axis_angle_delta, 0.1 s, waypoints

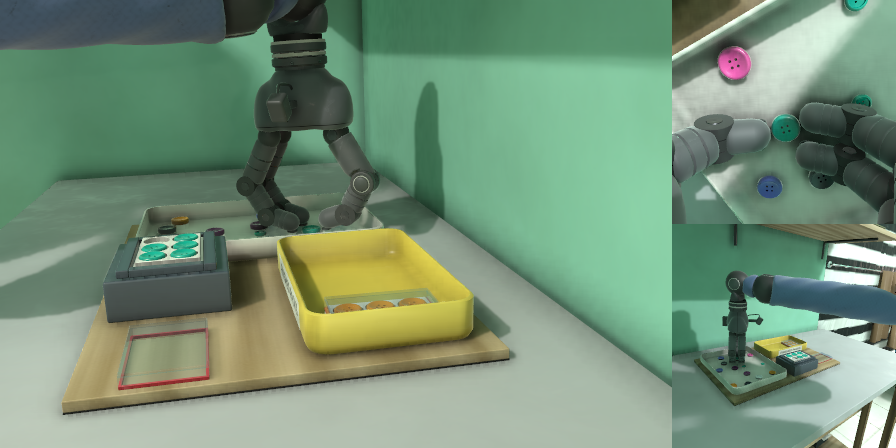R 879 -263 20, 1 -3 -100, -50 87 -3, 18, tips 0 -21 159, 15 20 160, -15 20 160. Base. Camera 410 -862 219, 62 74 -25, 76 -65 -4

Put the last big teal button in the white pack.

position: 0.0 0.0 -0.4; rotation: -0.23 -0.16 0.96 0.8; gripper: 1.9; thumb: 0.0 0.1 0.0; index: 0.0 -0.1 0.0; middle: 0.0 0.0 0.0
